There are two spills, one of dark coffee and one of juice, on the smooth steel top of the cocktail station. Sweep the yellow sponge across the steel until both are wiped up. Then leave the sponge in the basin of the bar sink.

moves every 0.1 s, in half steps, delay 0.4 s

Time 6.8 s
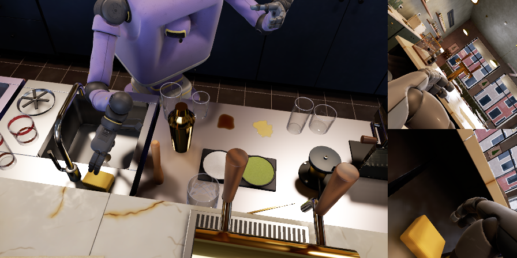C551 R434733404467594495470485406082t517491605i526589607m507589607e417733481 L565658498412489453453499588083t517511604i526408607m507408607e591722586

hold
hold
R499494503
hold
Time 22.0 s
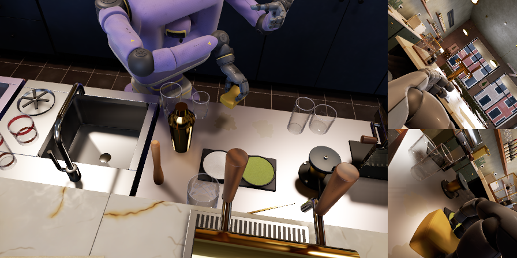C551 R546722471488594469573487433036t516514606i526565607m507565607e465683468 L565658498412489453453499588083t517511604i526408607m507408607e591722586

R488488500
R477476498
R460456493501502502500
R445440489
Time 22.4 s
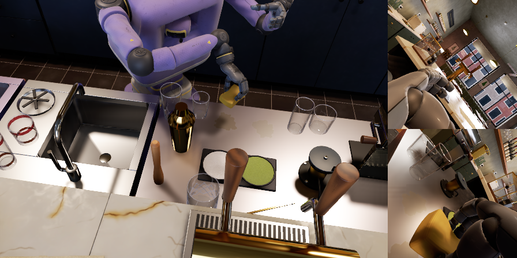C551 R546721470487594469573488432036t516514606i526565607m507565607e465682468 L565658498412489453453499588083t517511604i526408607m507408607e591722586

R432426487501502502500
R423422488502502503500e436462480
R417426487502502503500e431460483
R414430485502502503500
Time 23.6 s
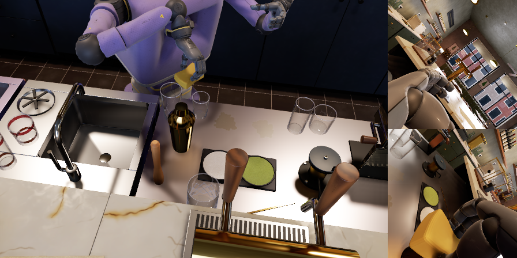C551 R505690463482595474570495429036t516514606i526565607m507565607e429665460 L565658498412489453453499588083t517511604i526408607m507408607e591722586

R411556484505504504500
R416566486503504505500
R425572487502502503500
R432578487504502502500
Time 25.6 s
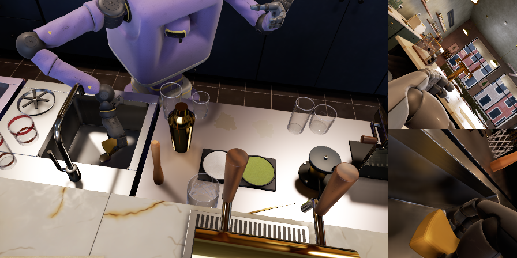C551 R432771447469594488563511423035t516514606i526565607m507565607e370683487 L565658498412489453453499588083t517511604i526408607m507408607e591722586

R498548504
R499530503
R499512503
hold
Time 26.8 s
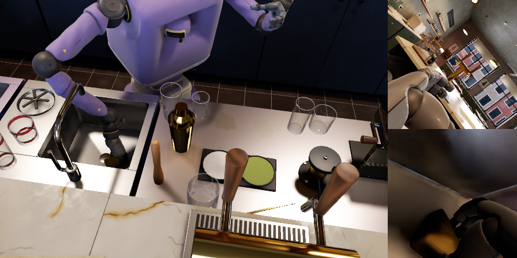C551 R430798447468594489562512423039t516512606i526567607m507567607e382696478 L565658498412489453453499588083t517511604i526408607m507408607e591722586

Rt500499500
Rt500499500i500501500m500501500
R501486502t500499500
R501470502t500496499i500505500m500505500
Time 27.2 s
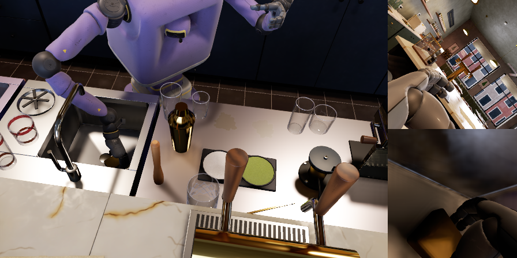C551 R430798447468594489562512423069t517498606i526583607m507583607e382696478 L565658498412489453453499588083t517511604i526408607m507408607e591722586

R501446502
R501426502t500497499i500504500m500504500
R505408504t500498500
R509396506
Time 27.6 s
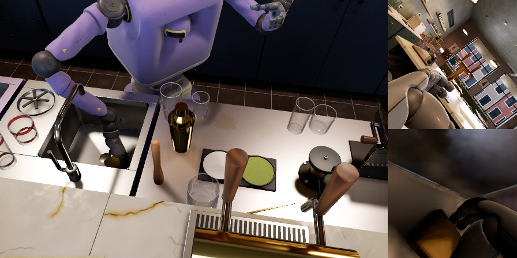C551 R431797447468594489562512423074t517495606i526585607m507585607e381695478 L565658498412489453453499588083t517511604i526408607m507408607e591722586

R512392507
R512392507
R510392508
R508392509t500499500i500501500m500501500
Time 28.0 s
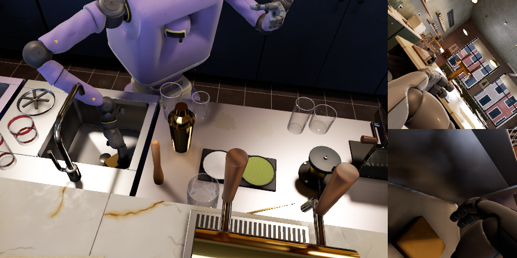C551 R431780447468594489562512423082t516491605i526589607m507589607e375688482 L565658498412489453453499588083t517511604i526408607m507408607e591722586

R508390509
R509394511t500498499i500502500m500502500
R509402511
R507412510i500502500m500502500e494502509
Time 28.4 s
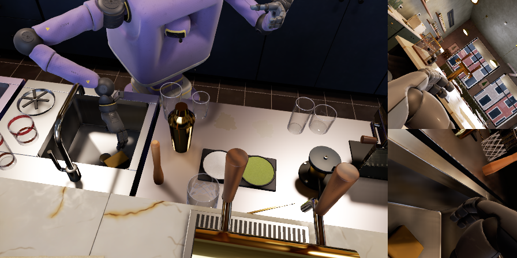C551 R433758448468594489562512423082t517491605i526589607m507589607e368681490 L565658498412489453453499588083t517511604i526408607m507408607e591722586

R504436509
R502460506
R502480503
R501492502
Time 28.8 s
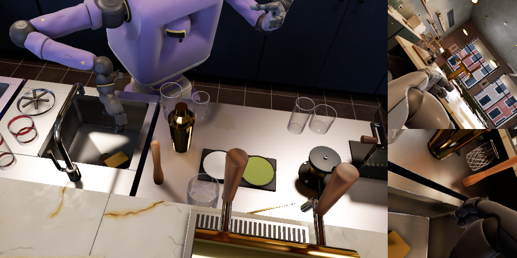C551 R435736450468594489562512423082t516489604i526591607m507591607e364677495 L565658498412489453453499588083t517511604i526408607m507408607e591722586

hold
hold
hold
hold
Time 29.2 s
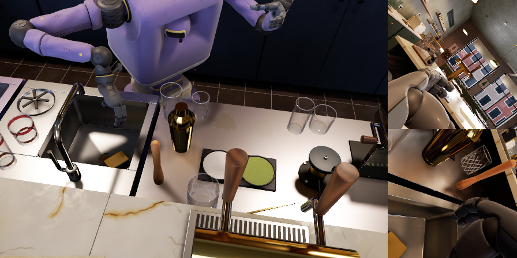C551 R436728451468594489562512423082t516489604i526592607m507592607e363678496 L565658498412489453453499588083t517511604i526408607m507408607e591722586

hold
hold
hold
hold
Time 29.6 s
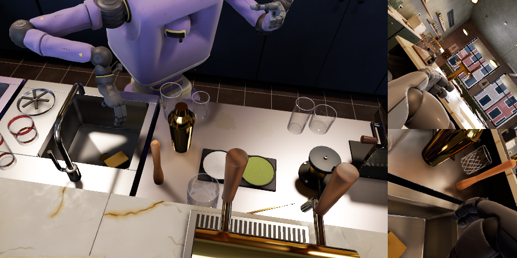C551 R436729451468594489562512422082t516489604i526592607m507592607e363678496 L565658498412489453453499588083t517511604i526408607m507408607e591722586

hold
hold
hold
hold
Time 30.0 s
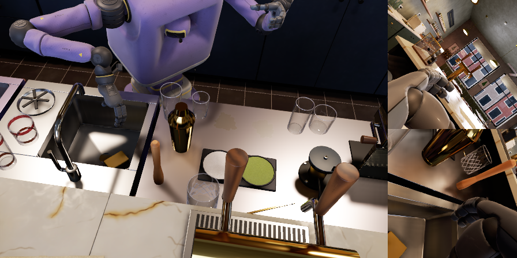C551 R436729451468594489562512422082t516489604i526592607m507592607e363678496 L565658498412489453453499588083t517511604i526408607m507408607e591722586

hold
hold
hold
hold
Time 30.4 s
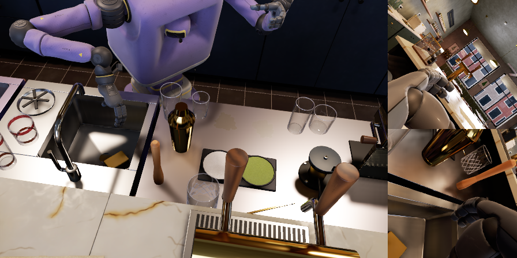C551 R436729451468594489562512422082t516489604i526592607m507592607e363678496 L565658498412489453453499588083t517511604i526408607m507408607e591722586

hold
hold
hold
hold
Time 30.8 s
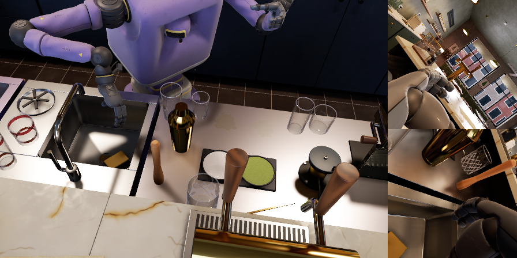C551 R436729451468594489562512422082t516489604i526592607m507592607e363678496 L565658498412489453453499588083t517511604i526408607m507408607e591722586

done
